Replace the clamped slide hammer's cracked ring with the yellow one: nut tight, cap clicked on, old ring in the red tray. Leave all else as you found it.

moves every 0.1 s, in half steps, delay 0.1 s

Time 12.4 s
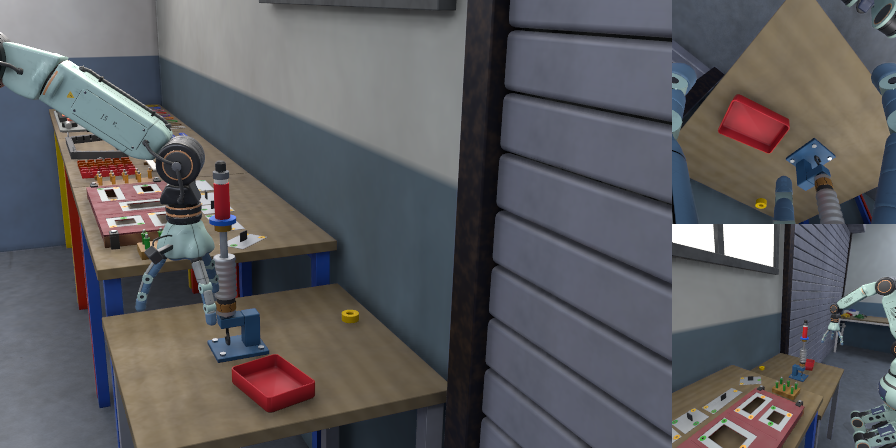C517 R437628556500600500440500580142t500418647i571541647m429541647e361525551

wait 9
R500498500t500501500i499500500m501500500
R498490506t500512500i490494500m510494500
R495478512500502500500
R490456523500506500500t500510499i491495499m509495499
R486436533500510500500t500507499i491495499m509495499
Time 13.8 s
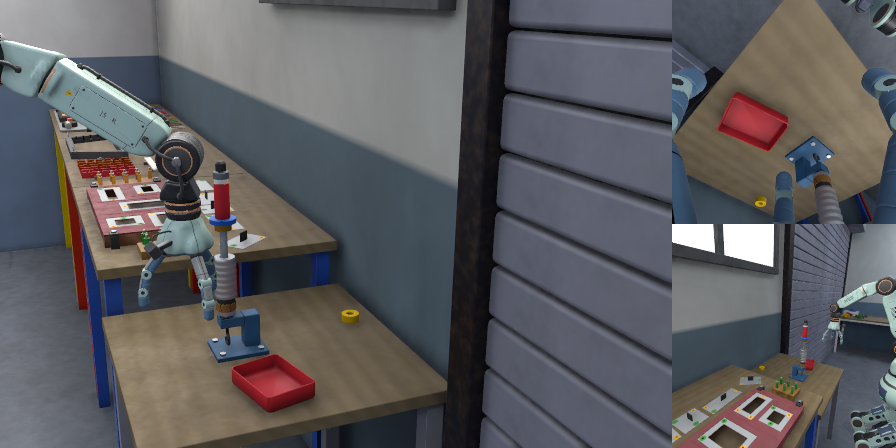C517 R437626557500600500441500580128t500428647i562536647m438536647e360524551

R483422543500510500500t500506500i490495500m510495500
R483418545500510500500t500505500i490494500m510494500
R483414547500510502500t500506500i489494500m511494500
R481412549500512502500t500507500i490494500m510494500
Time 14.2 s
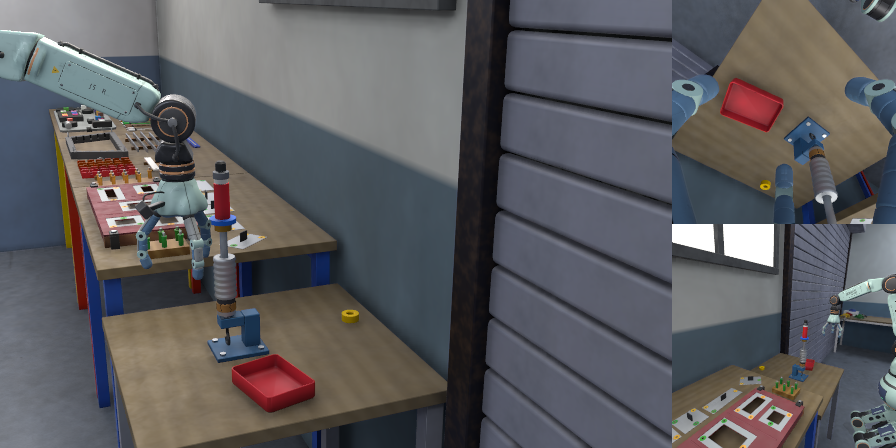C517 R433610566501600500447501585107t500436647i552530647m448530647e352522551

R481414547500512500500t500508500i490494500m510494500
R481414547502510500500t500508500i490494500m510494500
R483414547502510502500t500509500i490494500m510494500
R483414547500512502500t500509500i490494500m510494500
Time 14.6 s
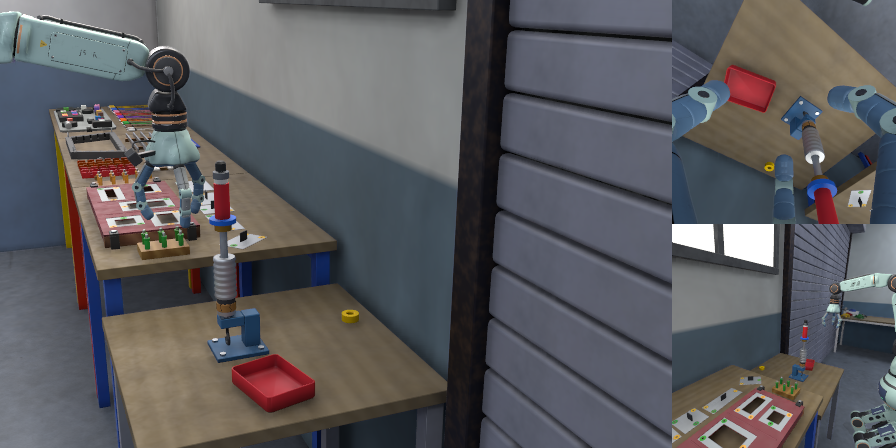C517 R429591576501600500454501589082t500445647i540523647m460523647e346520551

R483420543500510502500t500511500i490494500m510494500
R486432537502508500500t500512500i490494500m510494500
R490450527502506500500t500512500i491494500m509494500
R493472518500504502500t500512500i495497500m505497500
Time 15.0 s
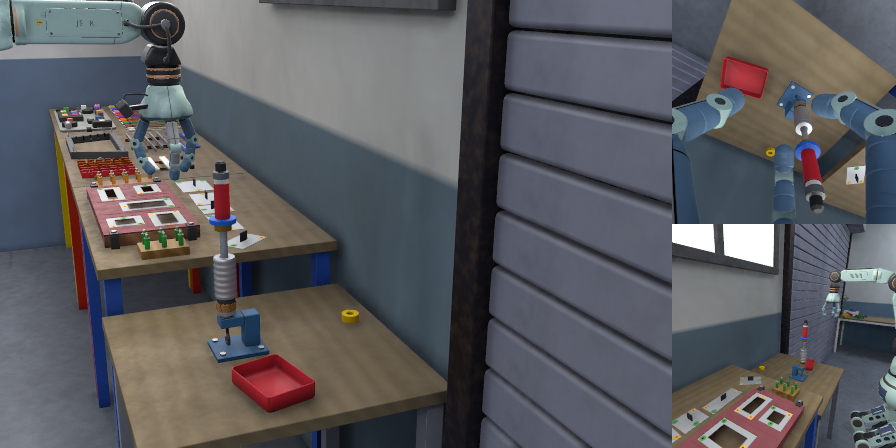C517 R425573585501600500461500592055t500458647i528516647m472516647e346520552

R497488508t500512500i496498500m504498500
Rt500504499i494497498m506497498
Rt500515494i478487489m522487489
Rt500505499i495497498m505497498
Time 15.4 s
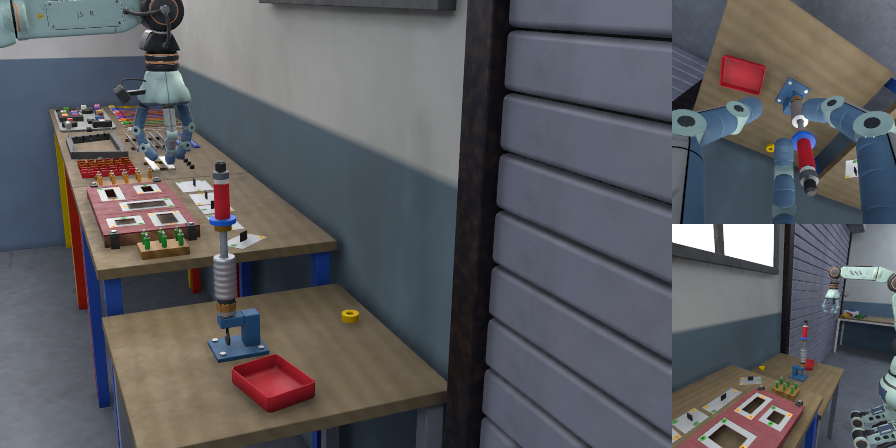C517 R424569588500600500463500593036t500471646i521512646m479512646e347521552

Rt500516494i484491491m516491491
Rt500497502i507504504m493504504 B507504500
Rt500495503i511507505m489507505 B519511500
B532518500
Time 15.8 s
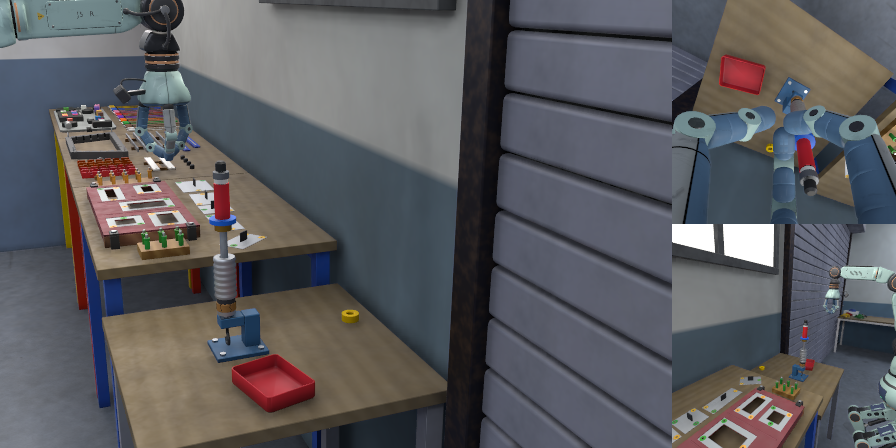C517 R424569588500600500463500593006t500484642i507504640m493504640e348521553

B542524500
B548527500
B550528500
B549528500
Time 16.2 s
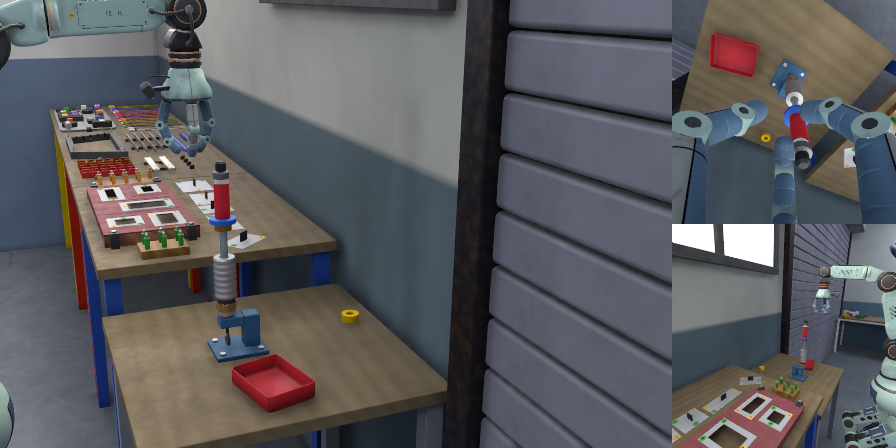C517 R433569606500600500463500593032t500476646i520512646m480512646e355521571

B544525500
B535520500
Rm499500500 B522512500
B509505500
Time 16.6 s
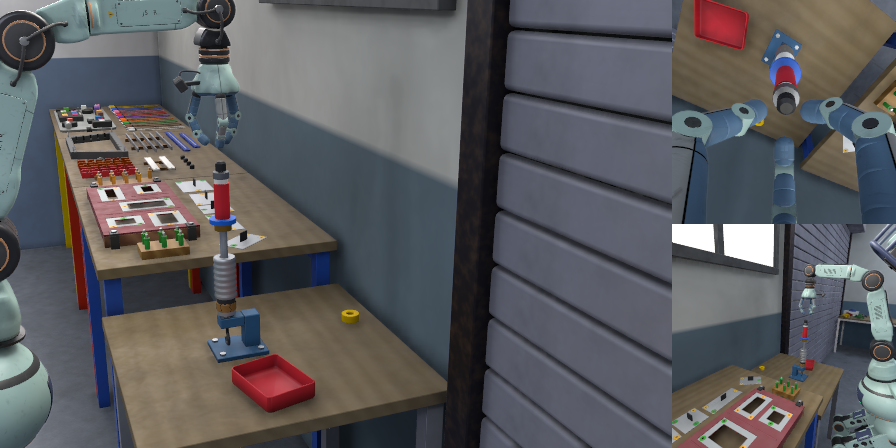C517 R442570628499600499463500593033t500475646i521512646m479512646e364521591

hold
hold
hold
hold
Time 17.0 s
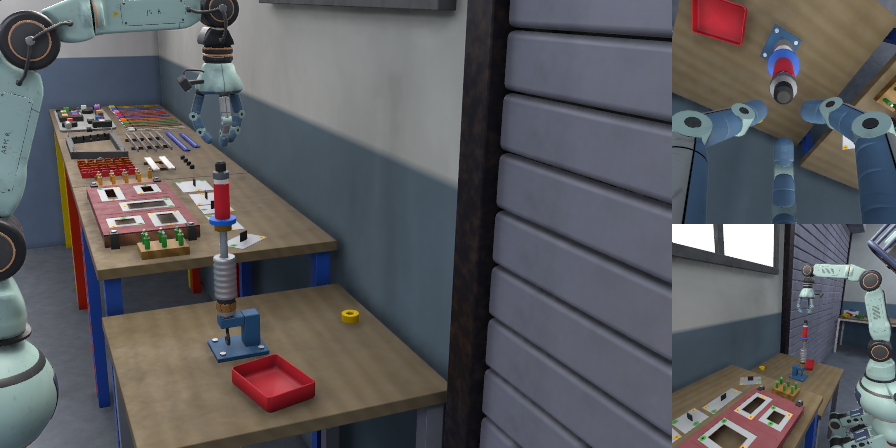C517 R442569629500600500463500593033t500475646i521512646m479512646e365521594

hold
hold
R498514498
R498528498
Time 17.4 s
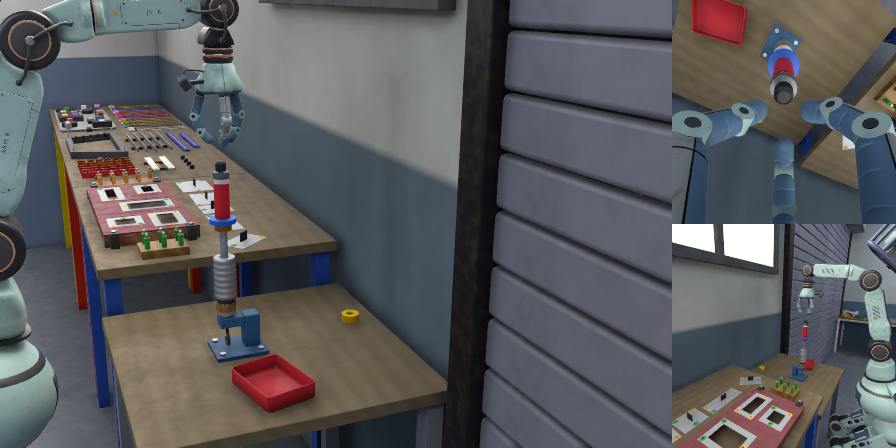C517 R443569629500600500463500593033t500475646i521512646m478512646e365521594

R498546496
R496554496
R498544498
R500528500
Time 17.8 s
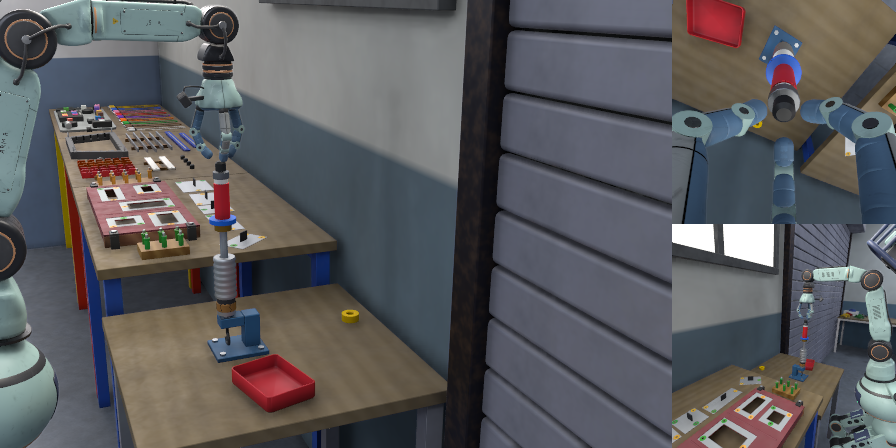C517 R442578628499600500463500593033t500475646i521512646m478512646e364520593

R500514500
hold
hold
Rt500506500i496497500m505497500
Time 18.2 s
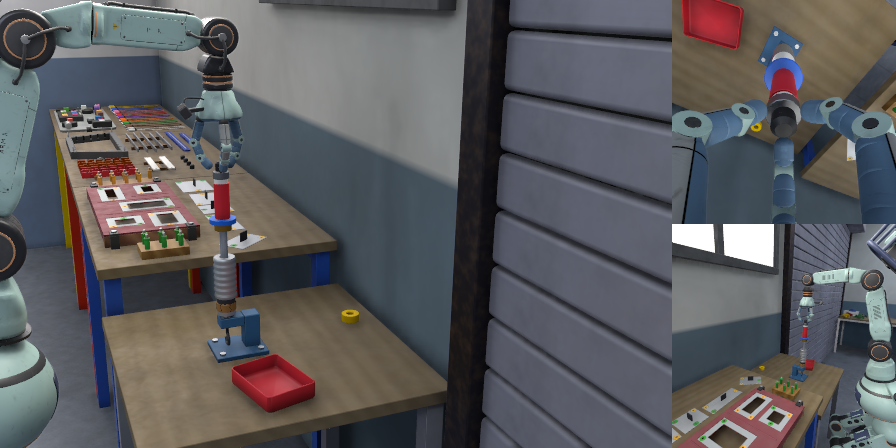C517 R442582628500600500463500593033t500475646i521512646m478512646e364520593

Rt500512500i491494500m510494500
Rt500506500i495497500m505497500
Rt500507497i490494496m509495496
Rt500514491i482489488m518490488
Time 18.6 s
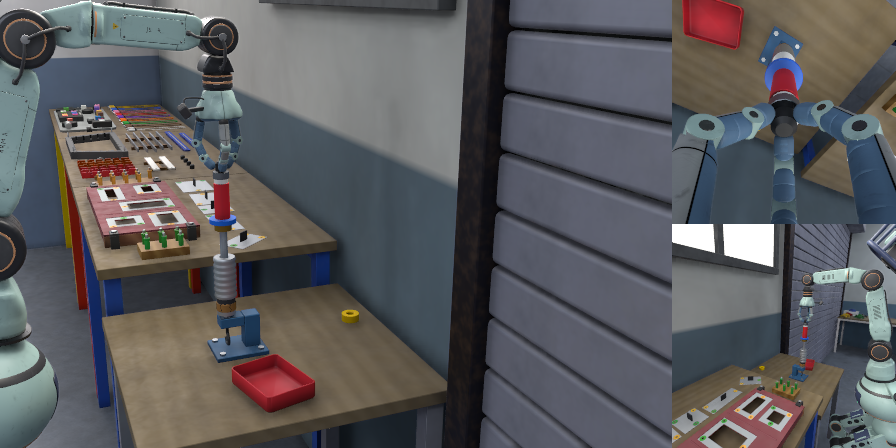C517 R442582628500600500463500593020t500482647i515509647m484509647e364520593

Rt500523486i472484479m528484479
Rt500523485i472484478m528484478
Rt500523486m527484479
Ri473485480
Rm527484480
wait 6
R500492500
R500490500
R500486500
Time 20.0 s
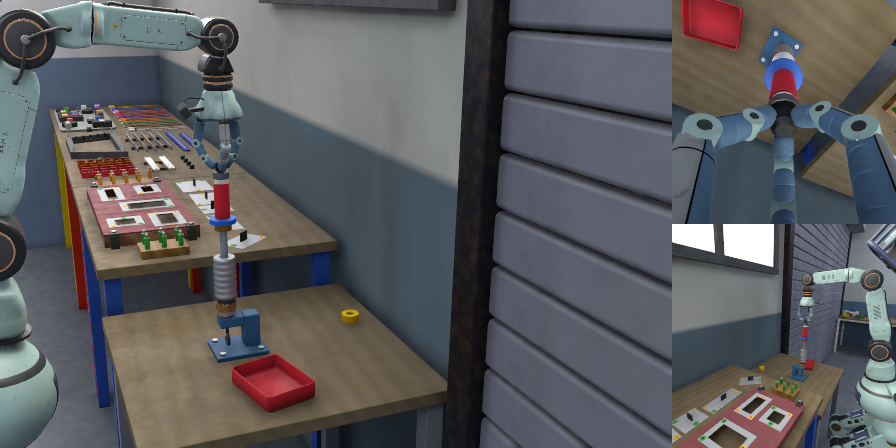C517 R442582628499600500463500593015t500484645i514507645m486508645e364520593

R500482500
R500490500
R500494502
R500496500
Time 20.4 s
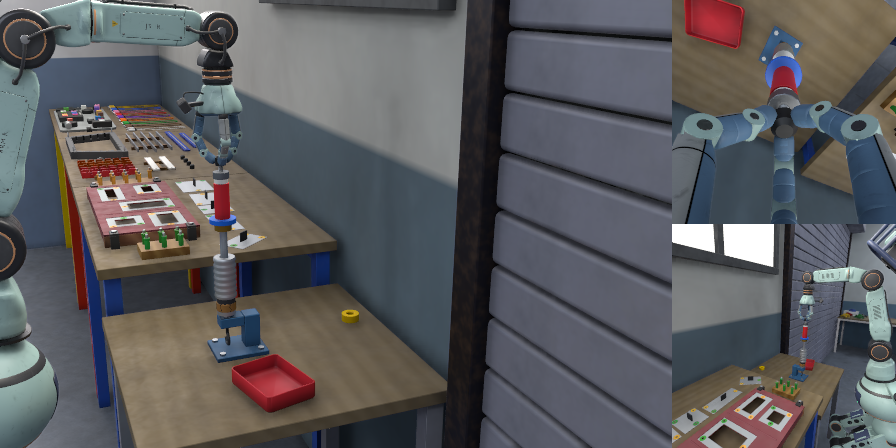C517 R442579628500600500463500593015t500485645i513507645m486508645e364520593

hold
R500500500
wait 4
R500502500
hold
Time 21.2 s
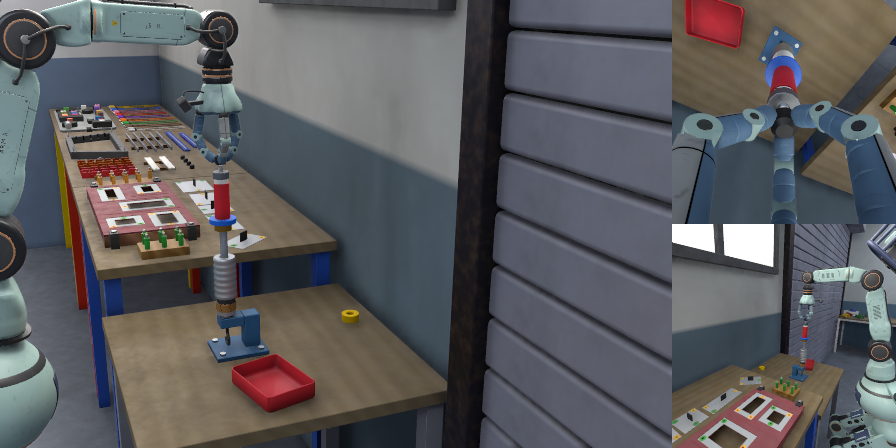C517 R442579628500600500463500593015t500485645i513507645m486508645e364520593

hold
hold
R500486498t500517491i478487485m521486485
R498470500t500514493i482489488m517488489
R496462506500502500500t500511494i484491491m514489491
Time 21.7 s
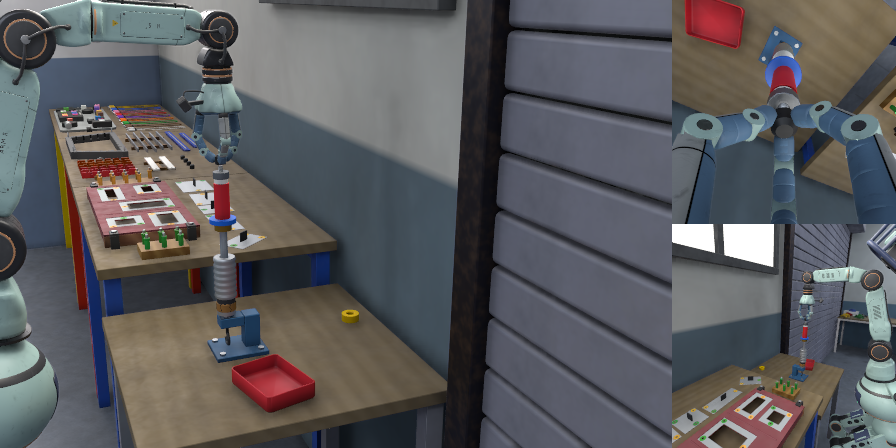C517 R442578628500600500463500593015t500484645i514507645m486508645e364520593

R489466515500506500500t500510495i487493492m512491493
R480492529500512500500t500509496i488494494m511493494
R471524542500516500500t500509496i490495495m510494495
R467554554500522500500t500508496i491495495m510494495
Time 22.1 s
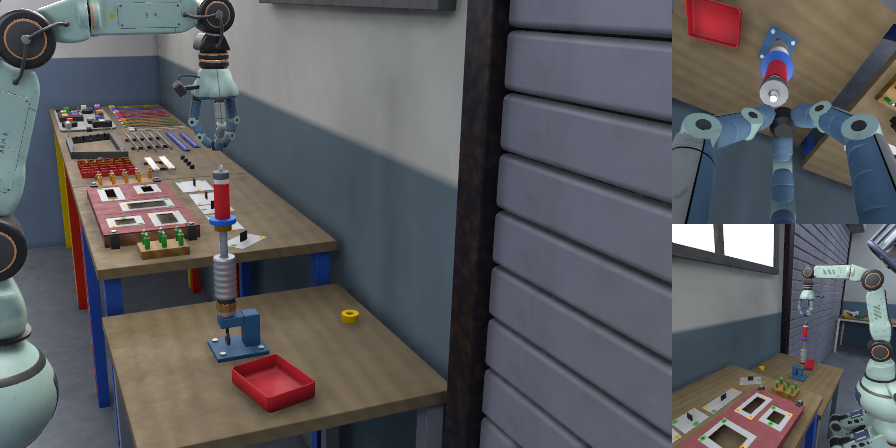C517 R440572631500600500467500595017t500483645i513507645m485507645e363520593

R466576560502528500500t500508497m509495496
R472590558502532500500i492495496
R479596551500532500500
R483602545500530500500i493495496m508494495
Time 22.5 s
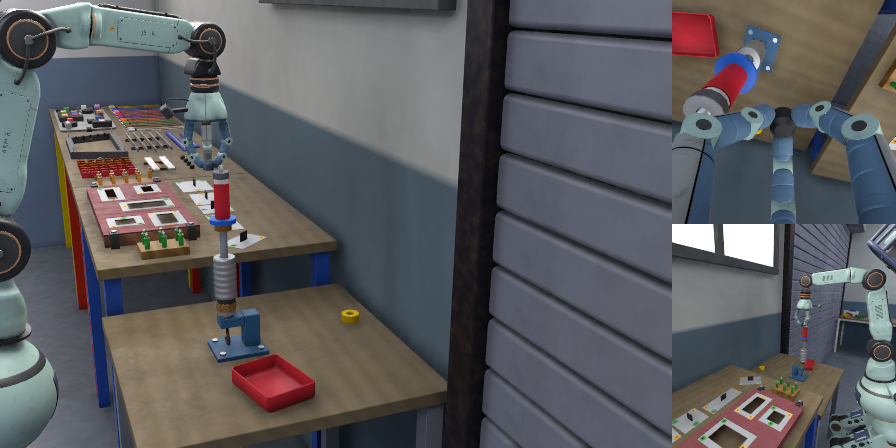C517 R433588644500600500487500599017t500483646i514508645m485507646e363520594

R487606543502530500500
R491606540502530500500t500507497
R494606536500528500500m508495496
R494604534500528500500
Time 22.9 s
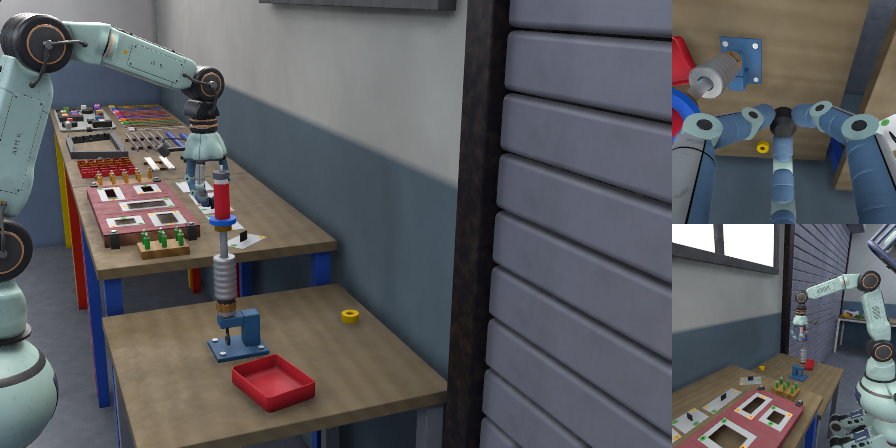C517 R430611653500600500510500600017t500483646i514508645m485507645e368522599

R494604534502528500500
R494604534502528498500
R494606534500528498500
R494606534500528500500
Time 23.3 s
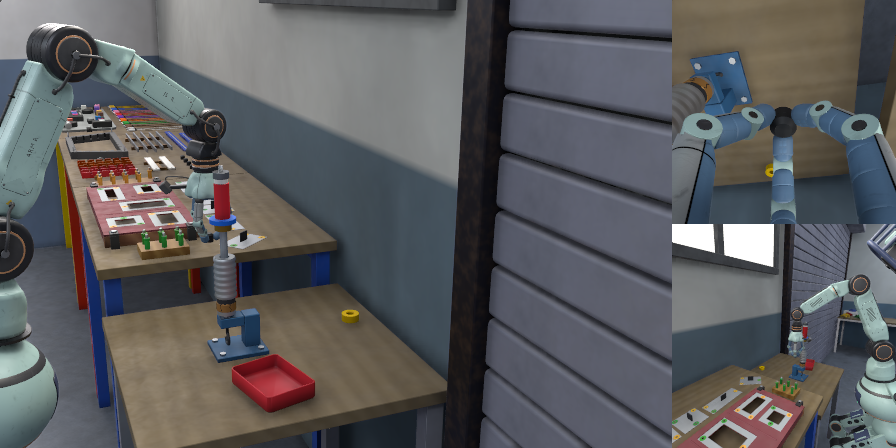C517 R429634661500600500531500595017t500483646i514507645m485508645e376528608

R496608536502528500500
R494604534502528500500
R494604532502528498500
R496604528500524498500
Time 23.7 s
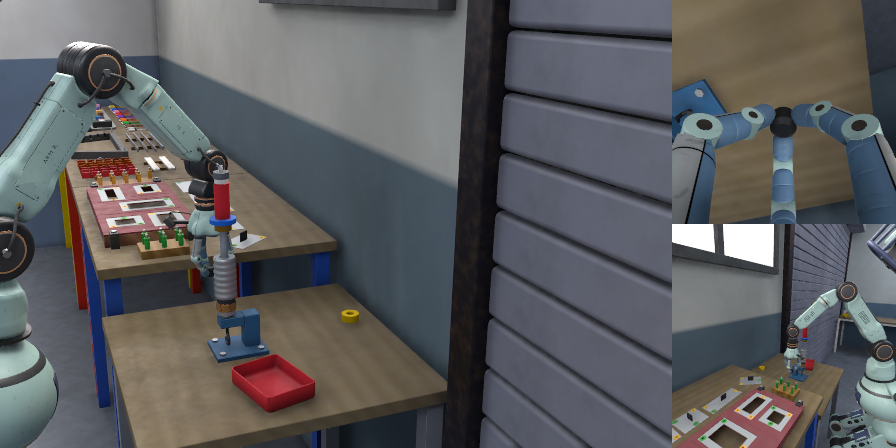C517 R428657668499600500551501586017t500483646i514507645m485508645e385537620

R497600522500518500500
R497582512
R500558504
R500536500502500498500
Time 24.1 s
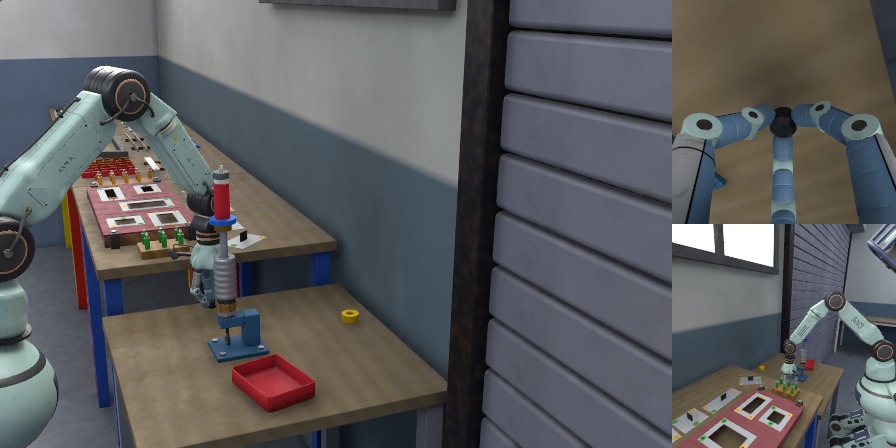C517 R427679673499600499562501579017t500483646i514507645m485508645e393549631

R500524498t500505497i495496497m506496497
R500512498500502500500t500502499i498499499m502499499
R500504500500504500500t500499500i501501500m499501500
Rt500497500i502502500m497502500
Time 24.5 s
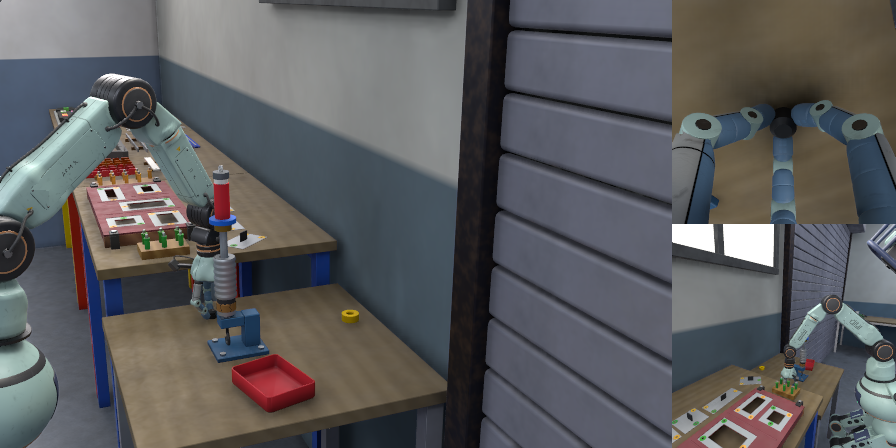C517 R427684673500600500562500578018t500483646i515507645m485508645e394553633

Rt500495500i504503500m495502500
hold
Rm498501500
R500496500t500498500
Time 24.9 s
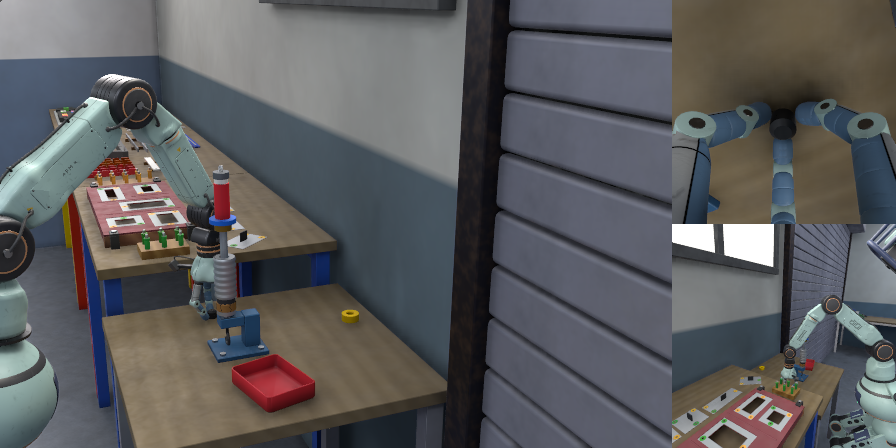C517 R427684673500600500563500577026t500479646i518510645m481510645e394553633

R500484500
R500468498t500493501i506503501m495503501
R502440496500502500500i506504501m495504501
R506414494500506500500i506503501m495504501
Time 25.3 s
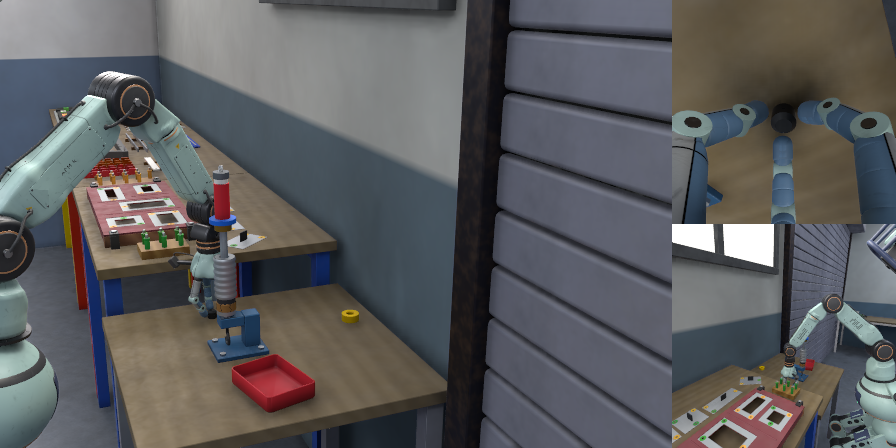C517 R427681673500600500563500577031t500476646i520511646m479511646e393551632

R513398485500514500500
R520396473500522500500i502501500
R524394467500528502500i501501500
R526396468500528502500
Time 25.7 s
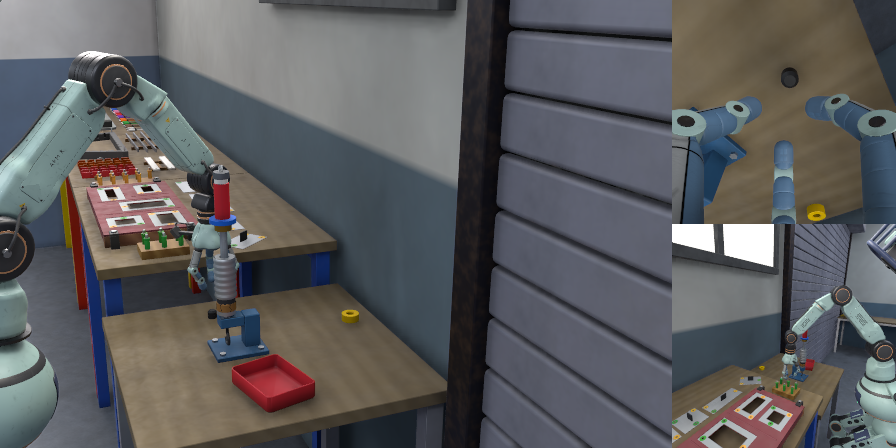C517 R430660670501600501571499571042t500471647i525514646m475514646e387539622

R526394468498528500500
R526394468498530500500
R524398467498528500500
R526396468500528500500
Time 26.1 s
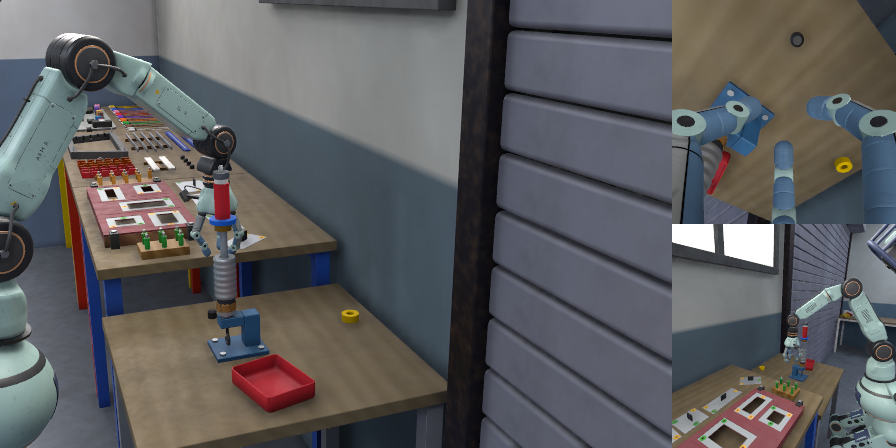C517 R435637663500600500584500554043t500471647i526515646m475514646e381531612

R526398468500528500500
R528394468498530500500
R526398468498528502500
R524396463500530502500
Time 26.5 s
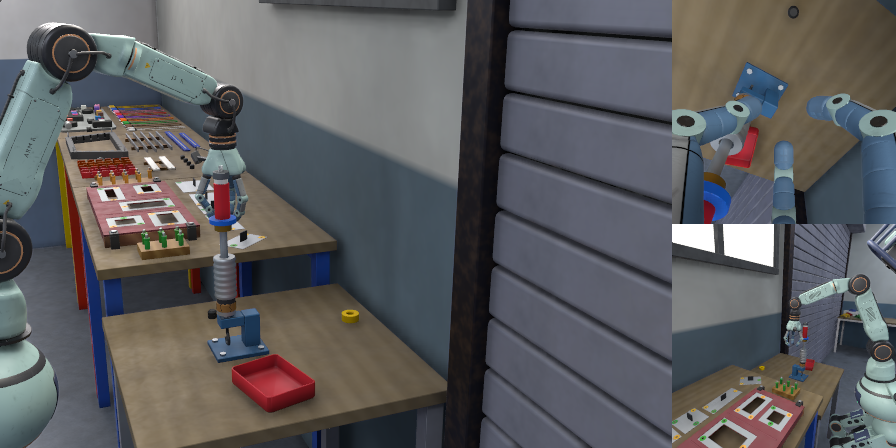C517 R441614655500600500594499534043t500471647i526515646m475514646e375526604

R521400459500530500500
R517400455498530500500
R509402446498532500500
R502408440498532500500
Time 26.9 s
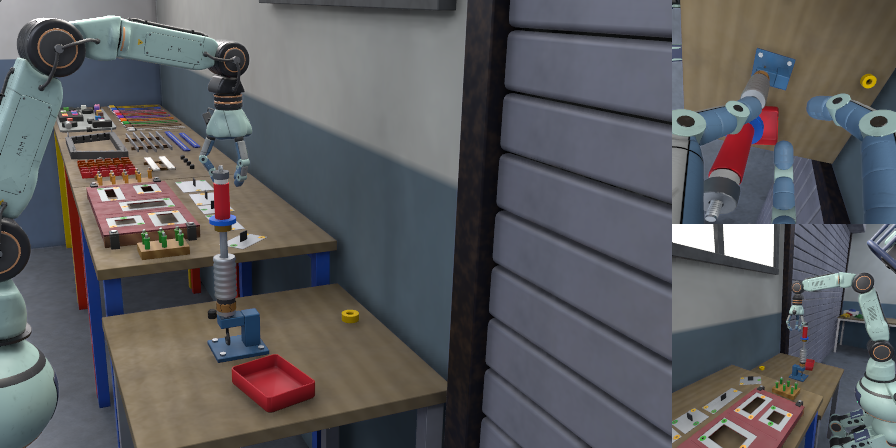C517 R445592646500600501599500512043t500471647i526515646m475514646e372524600

R492426435500528500500
R486446437500524500500
R485482453498516500500
R490512469498510500500
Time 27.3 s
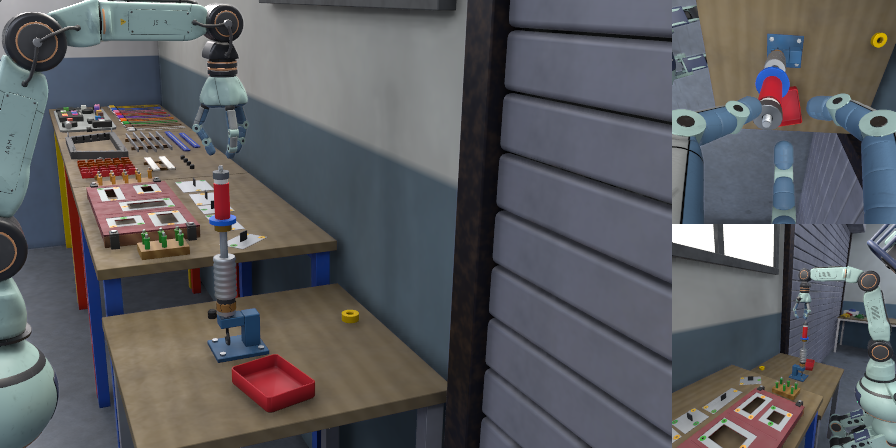C517 R444575633500600501600500490043t500471647i526515646m475514646e366521595

R495542484
R496558494
R498550498
R500532500t500505500i496498500m504498500
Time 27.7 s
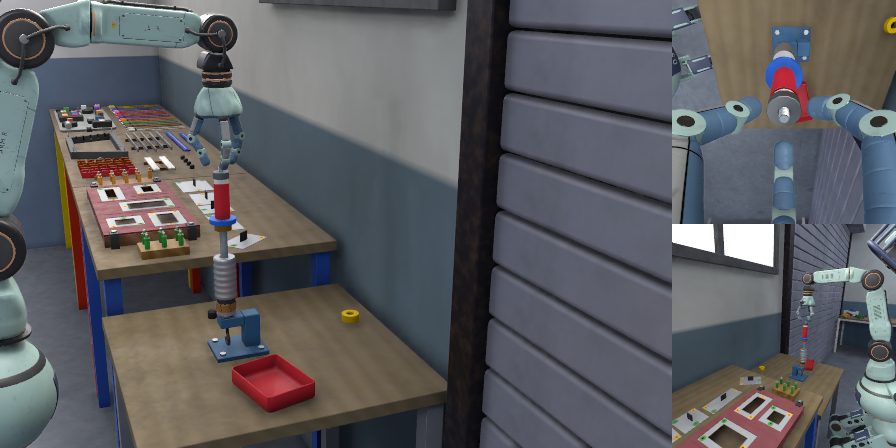C517 R442582628500600500599500486043t500471647i526515646m475514646e363520593

R500516500
R500506500500498500500t500505500i496498500m504498500
Rt500505500i496498500m504498500
Ri496498500m504498500
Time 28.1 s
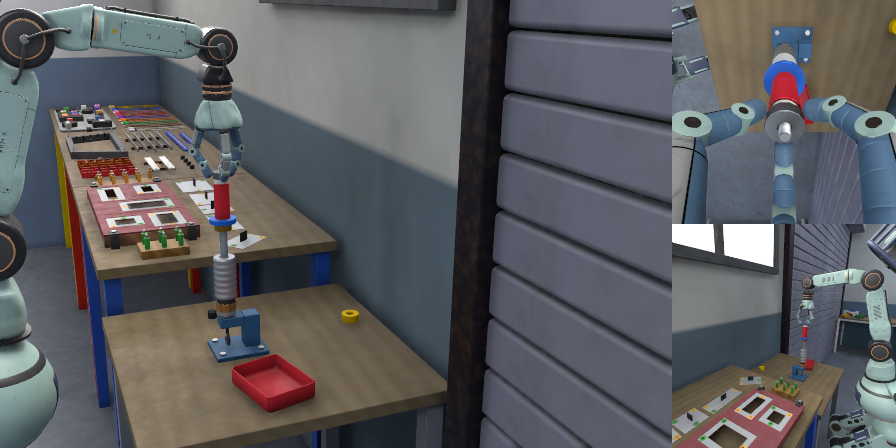C517 R442587628500600500599500487035t500475647i522513646m478513647e363520593

Rt500506498i493496497m507496497
Rt500513493i484490491m517490491
Rt500520489i476486485m525486484
hold
Rt500519490i476487485
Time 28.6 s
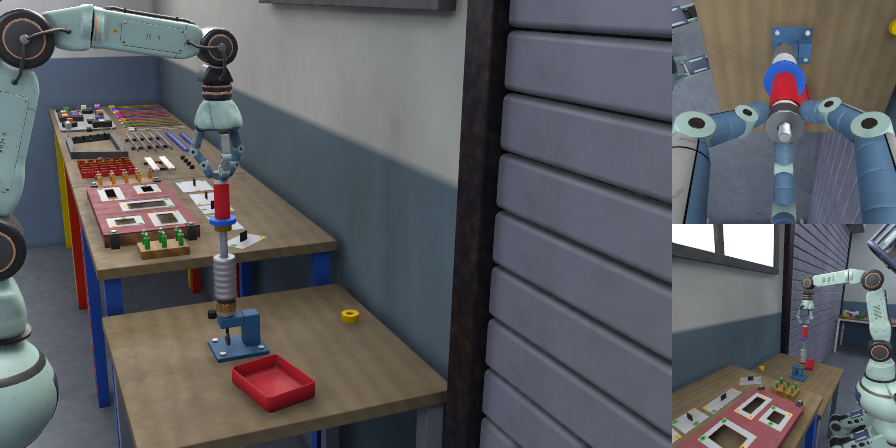C517 R442587628500600500599500487028t500479646i520511646m481511646e363520593

hold
R502496502
R502494502
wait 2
R502494500500486500500
R502494500500470500500
R502494500500456500500
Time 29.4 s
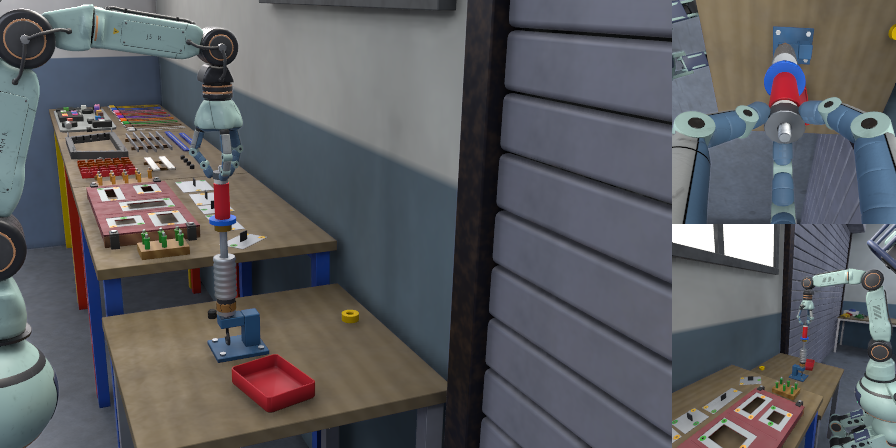C517 R442587628500600500600500494028t500479646i519511645m480510645e363520593

R502494500500440500500i477486486m526489485
R502494500502420500500
R500494500502404500500
R500494500500398500500
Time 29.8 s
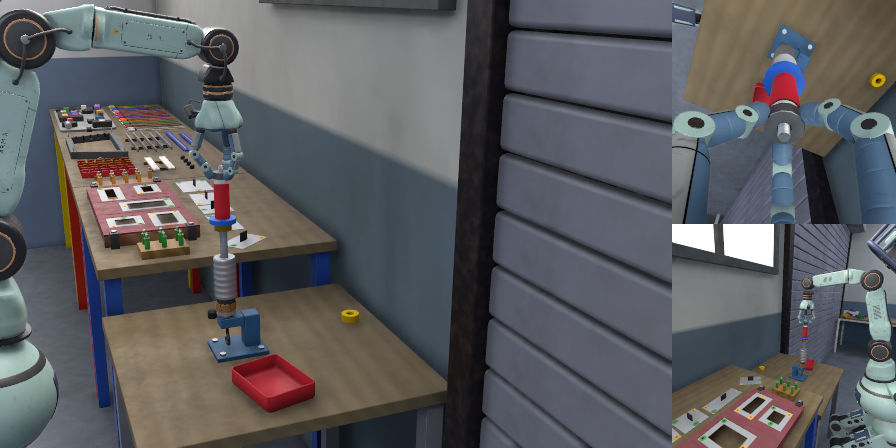C517 R442587628500600500590500543028t500479646i519512645m480509645e364520593

R502494502500396500500
R500494502500396500500
R500494500502396500500
R500494502502396500500i478485486m526490485
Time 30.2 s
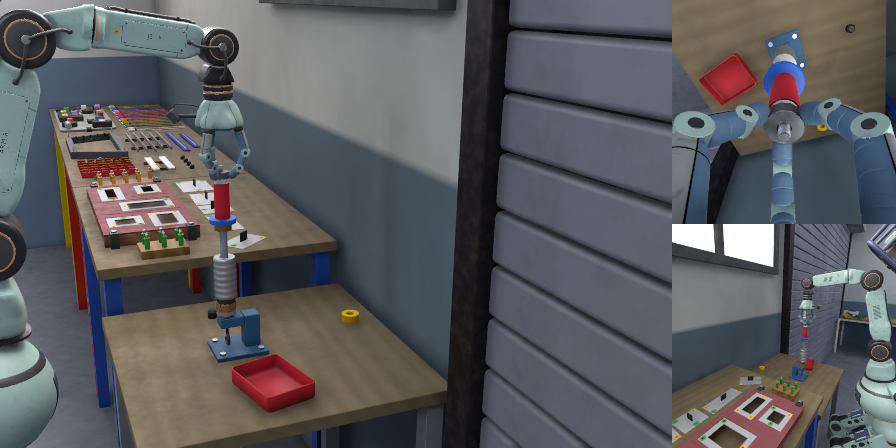C517 R442587628500600500534500594028t500479646i519511645m480509645e364520593

R500494502500398498500
R500496502500396498500
R500496502500396500500
R500494500500398500500
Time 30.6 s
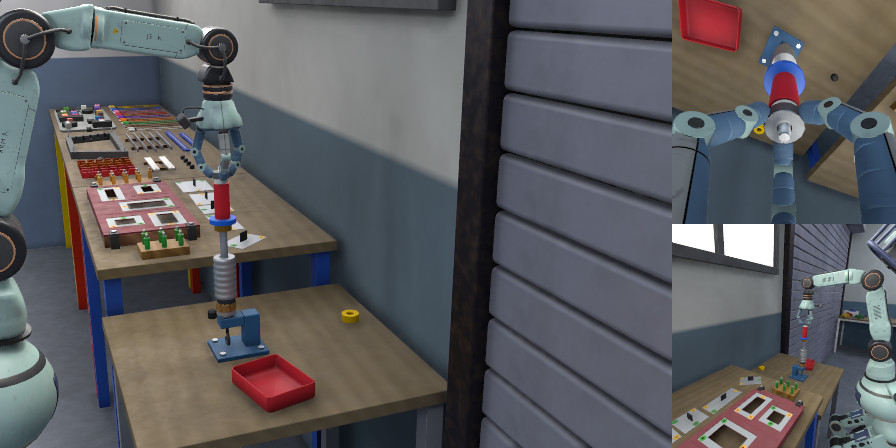C517 R442587628500600500458500591028t500479646i519511645m481510645e363520593

R500494500500396500500
R500496500500396500500
R500496500500398500500
R498494500500398500500
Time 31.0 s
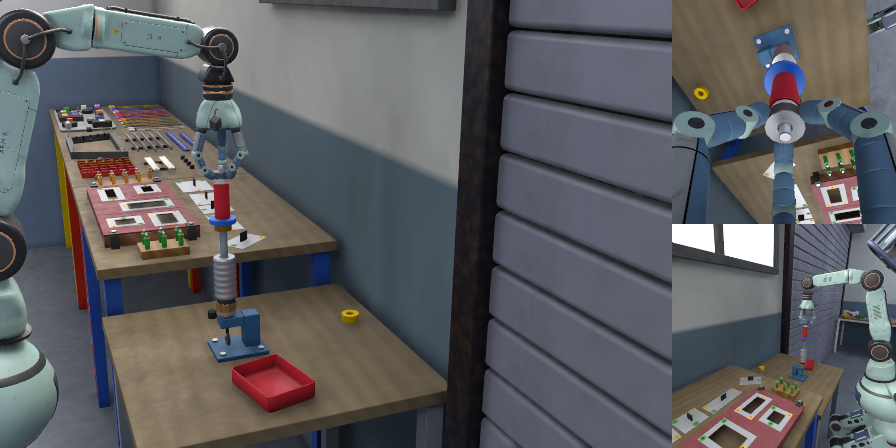C517 R442587628500600500406500535028t500479645i520511645m481511645e364520593

R498494500500404500500t500514494i482489490m520491490
R500496500500442500500t500505498i493496497m507497497
R500496500500488500500t500499500i501500500m499501500
R500496500500544500500t500497500i503501500m498502500
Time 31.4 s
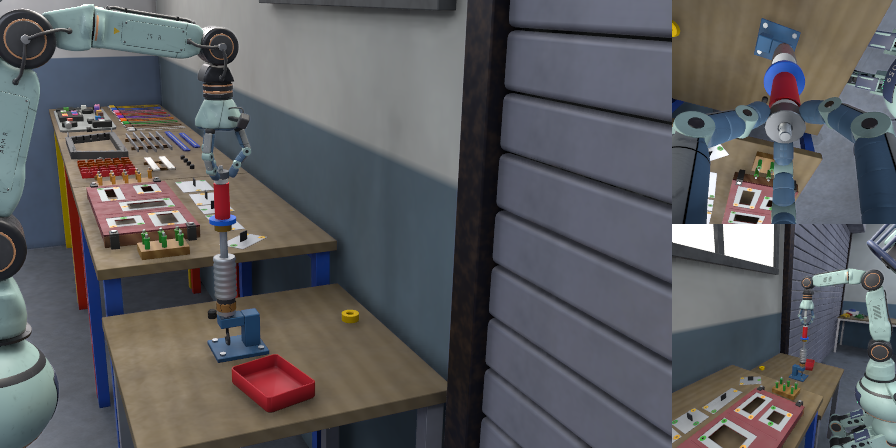C517 R442587628500600500402500482029t500478646i520512646m480511646e364520593

R500496500500588500500t500495500i504502500m496502500
R498498500500606500500t500493500i505503500m494503500
R500502500500610500500i504503500
R500502500500610500500t500497501
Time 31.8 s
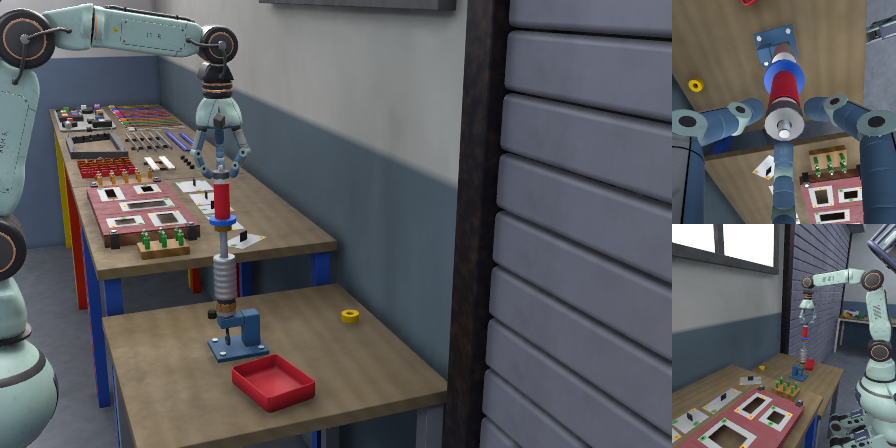C517 R442586628500600500410500544041t500472646i525514646m476514646e363520593

R500500500500612500500t500499501
R500500500500612500500i500500501
R500500500500612502500m500500501
R500500500500612502500
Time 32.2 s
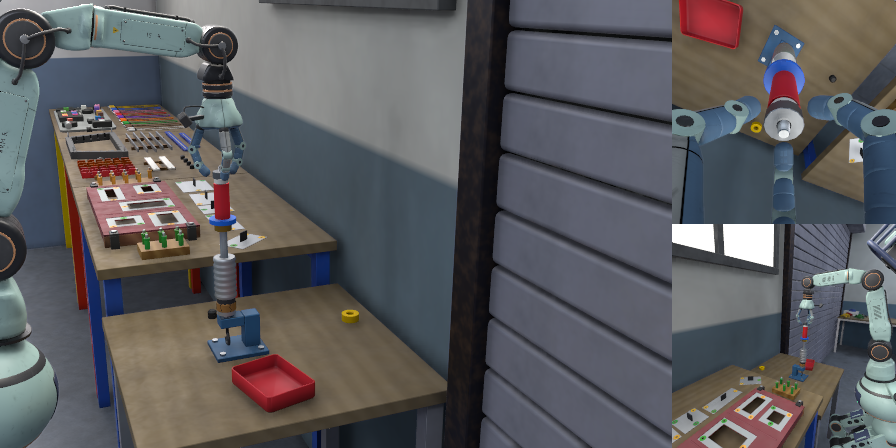C517 R442586628500600500474500597045t500470647i527515646m473515646e363520593

R500500500500608500500
R500500500500610500500
R500500500500610500500
R500500500498610500500
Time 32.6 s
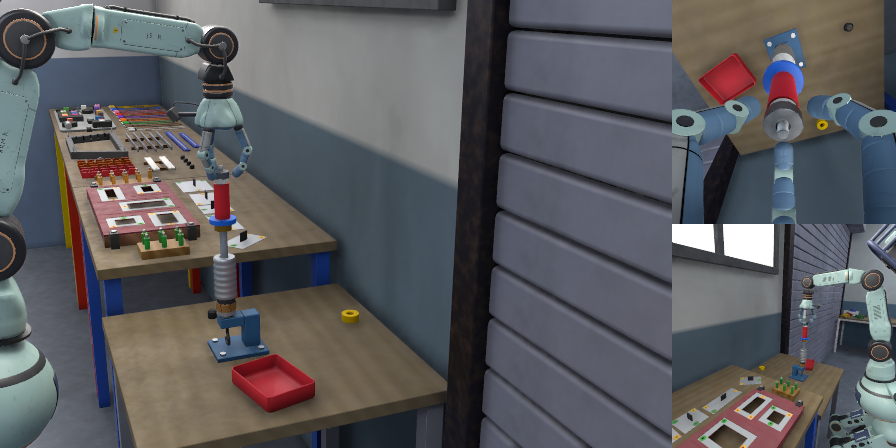C517 R442586628500600500554500584045t500470647i526515647m473515647e364520593

R500500500500610500500
R500500500500612500500
R500500498500610500500
R500500500500610500500
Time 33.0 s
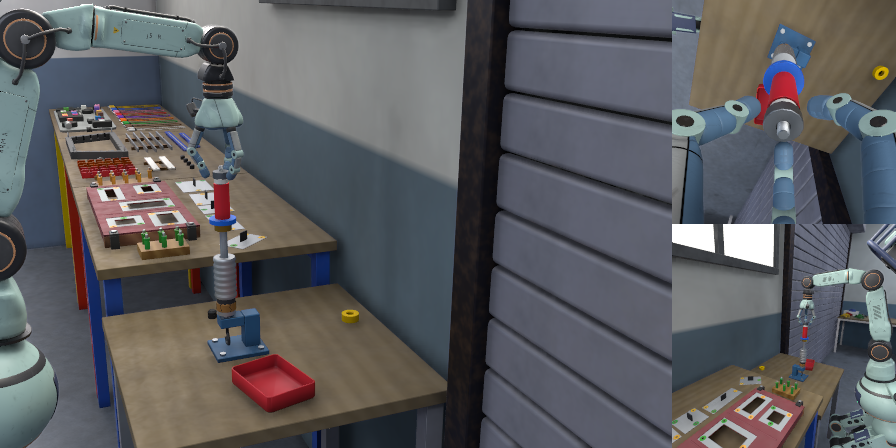C517 R442586628500600500598500518045t500470647i526515647m473515647e364520593

R500500500500610500500
R500500500500610500500
R500500500500610500500
R500500500500608500500
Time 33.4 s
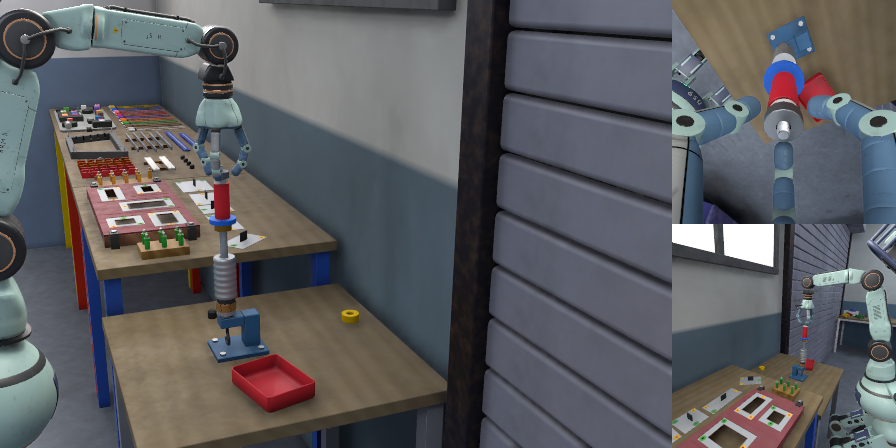C517 R442586628500600500579500439045t500470647i526515647m473515647e364520593

R500500500500610500500
R500500500500610500500
R500500500498612500500
R500500500498610500500
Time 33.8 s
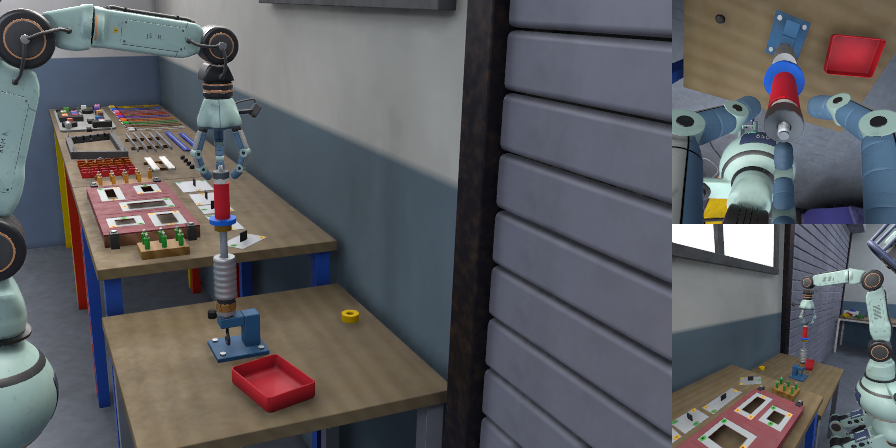C517 R442586628500600500508500400045t500470647i526515647m473515647e364520593

R500500500500610500500t500502499i498499499m502499499
R500500500500612500500t500506498i492496497m508496497
R500500500500602500500t500505500i495498500m505498500
R500500500500562500500i497498501m503498501
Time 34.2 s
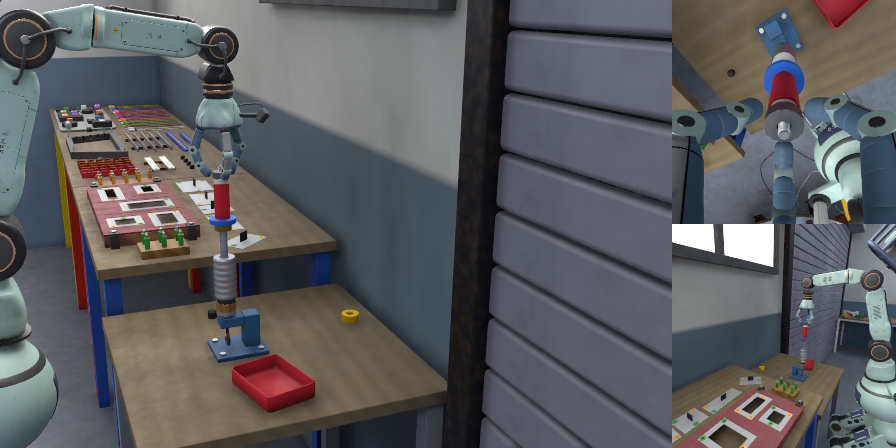C517 R442586628500600500433500426036t500473646i522513645m477513645e364520593

Rt500503501i498499501m502499501
Rt500502500i499499500m501499500
R500500500500498500500t500507497i491495496m509495496
Rt500514493i482489490m519489490
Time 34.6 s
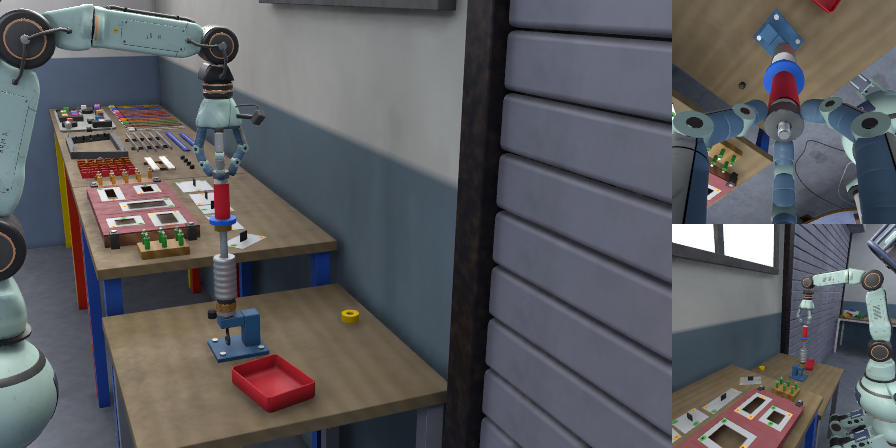C517 R442586628500600500421500439032t500476647i521512647m479512647e364520593

Rt500520490i474485484m526485484
hold
hold
R500498500500454500500t500516493i478489488m522487488
R500498502500408500500t500514494i480490490m520488489
